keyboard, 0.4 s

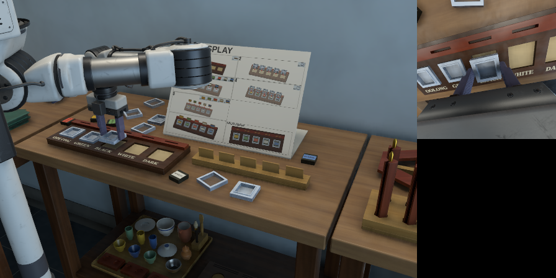R -307 521 1065, 0 100 0, 88 0 -47, 57. Base. Camera 1377, -2 46 89, 100 4 0

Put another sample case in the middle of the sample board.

> d1 f5 w1 x9
